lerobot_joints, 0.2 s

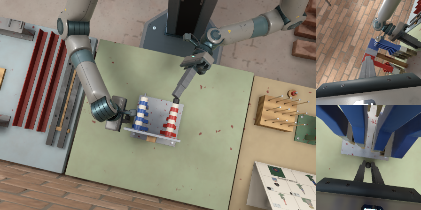R joints 29 26 -39 96 47 -94 -51, 556 -165 18, 1 20 -98, 100 0 1, 21. L joints -8 23 -54 126 -84 -38 21, 446 13 247, 92 -33 19, -1 -50 -87, 0. Torso joints 845. Base. Camera 594 -16 1166, -10 -3 -99, -22 98 -1
{"right_j1.pos": 28.6, "right_j2.pos": 26.0, "right_j3.pos": -39.0, "right_j4.pos": 95.6, "right_j5.pos": 47.0, "right_j6.pos": -94.2, "right_j7.pos": -50.7, "right_grip.pos": 17, "left_j1.pos": -8.5, "left_j2.pos": 22.9, "left_j3.pos": -53.8, "left_j4.pos": 126.4, "left_j5.pos": -84.5, "left_j6.pos": -37.6, "left_j7.pos": 20.8, "left_grip.pos": 0, "t1.pos": 845.2, "forward.pos": 0.0, "left.pos": 0.0, "turn_left.pos": 0.0}

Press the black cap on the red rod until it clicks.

{"right_j1.pos": 28.7, "right_j2.pos": 25.9, "right_j3.pos": -39.0, "right_j4.pos": 95.1, "right_j5.pos": 47.0, "right_j6.pos": -94.1, "right_j7.pos": -51.0, "right_grip.pos": 0, "left_j1.pos": -7.0, "left_j2.pos": 22.4, "left_j3.pos": -53.0, "left_j4.pos": 125.4, "left_j5.pos": -82.8, "left_j6.pos": -37.2, "left_j7.pos": 20.3, "left_grip.pos": 0, "t1.pos": 845.2, "forward.pos": 0.1, "left.pos": 0.0, "turn_left.pos": 0.0}
